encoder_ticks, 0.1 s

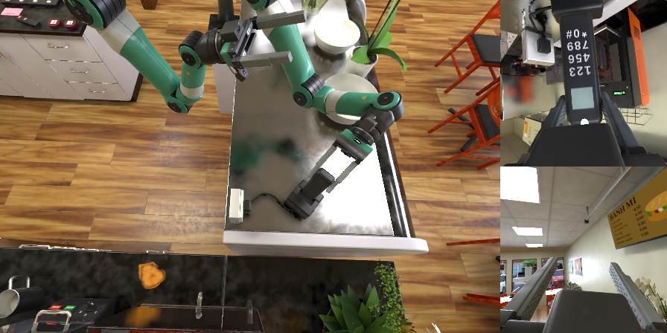R joints -56 22 141 -2 -47 11, 267 179 1688, 53 73 44, 84 -52 -16, 80. L joints 35 37 89 -107 104 -57, 468 250 1430, 51 -77 -37, 83 55 0, 48. Torso joints 639. Base. Camera 610 20 1967, -37 11 -92, 21 98 3
1414,2298,3654,2022,1512,2174,80,2444,2465,3059,825,3226,1398,48,639,0,0,2048

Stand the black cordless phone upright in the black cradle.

1414,2298,3654,2022,1512,2174,80,2444,2457,3045,822,3221,1376,38,639,0,0,2048
